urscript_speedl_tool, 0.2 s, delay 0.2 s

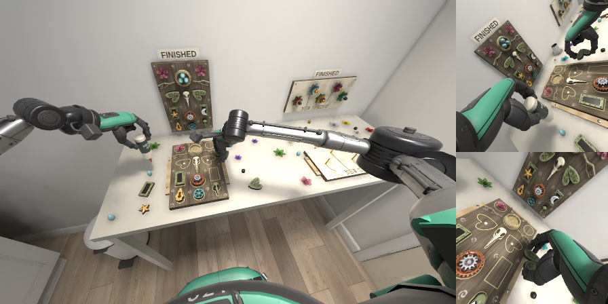R -21 421 397, -1 100 -2, -30 2 95, 41, tips 15 18 124, 24 75 125, 6 75 125, -10 41 61, -22 40 55. L -283 339 374, 9 98 16, -47 18 -87, 28, tips 15 -25 124, 24 -68 125, 6 -68 125, -10 -43 56, -22 -42 51. Base. Head -12 42. Camera 499, 1 72 69, 100 -1 0

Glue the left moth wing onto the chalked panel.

speedl(in_tool([0.227, 0.077, 0.018, 0.02, 0.03, -0.24]), a=5) # right
rq_move(184) # right
set_thumb([0.000, 0.000, 0.000]) # right
set_index([0.000, 0.000, 0.000]) # right
set_middle([0.000, 0.000, 0.000]) # right
set_ring([0.000, 0.000, 0.000]) # right
set_little([0.000, 0.000, 0.000]) # right
speedl(in_tool([0.000, 0.000, 0.000, 0.00, 0.00, 0.00]), a=5) # left
rq_move(221) # left
set_thumb([0.000, 0.000, 0.000]) # left
set_index([0.000, 0.000, 0.000]) # left
set_middle([0.000, 0.000, 0.000]) # left
set_ring([0.000, 0.000, 0.000]) # left
set_little([0.000, 0.000, 0.000]) # left
set_base([0.000, 0.000, 0.00])
set_head([0.00, 0.00])
